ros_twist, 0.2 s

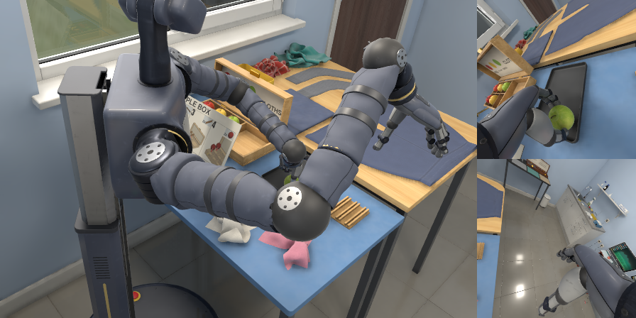R 568 -224 536, 0 0 -100, 100 0 0, 96, tips 15 -12 123, 21 106 124, 4 106 125, -13 107 122, -28 104 102. L 485 245 53, 0 0 -100, -24 -97 0, 47, tips 15 -16 124, 24 -78 125, 6 -79 125, -9 -41 57, -21 -40 52. Base. Camera 121 -965 1061, 11 79 -60, 99 -9 7

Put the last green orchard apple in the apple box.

right_twist: {linear: {x: 0.000, y: 0.000, z: 0.000}, angular: {x: 0.00, y: 0.00, z: 0.00}}
right_gripper: {position: 0.096}
right_thumb: {thumb_x: 0.000, thumb_y: 0.000, thumb_z: 0.000}
right_index: {index_x: 0.000, index_y: 0.000, index_z: 0.000}
right_middle: {middle_x: 0.000, middle_y: 0.000, middle_z: 0.000}
right_ring: {ring_x: 0.000, ring_y: 0.000, ring_z: 0.000}
right_little: {little_x: 0.000, little_y: 0.000, little_z: 0.000}
left_twist: {linear: {x: 0.001, y: 0.008, z: 0.078}, angular: {x: 0.00, y: 0.00, z: 0.00}}
left_gripper: {position: 0.033}
left_thumb: {thumb_x: 0.000, thumb_y: 0.000, thumb_z: 0.000}
left_index: {index_x: 0.000, index_y: 0.000, index_z: 0.000}
left_middle: {middle_x: 0.000, middle_y: 0.000, middle_z: 0.000}
left_ring: {ring_x: -0.005, ring_y: -0.004, ring_z: -0.002}
left_little: {little_x: -0.001, little_y: -0.002, little_z: -0.005}
cmd_vel: {linear: {x: 0.000, y: 0.000}, angular: {z: 0.00}}
